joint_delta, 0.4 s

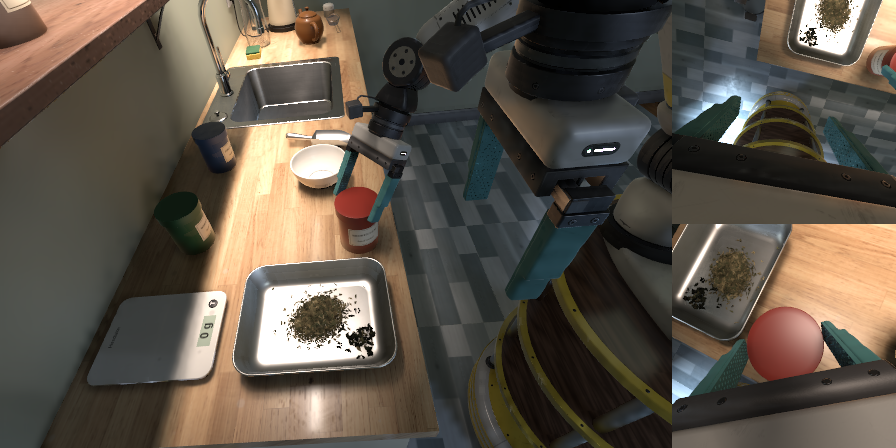R joints 0 23 -15 104 34 37 -75, 666 -200 1028, 40 30 -87, 60 -80 0, 95. L joints -16 14 1 79 -9 90 17, 546 83 1242, 0 0 -100, 0 -100 0, 110. Camera 685 285 1487, 4 -68 -73, -100 3 -9

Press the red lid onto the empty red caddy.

R498498498496496506505515
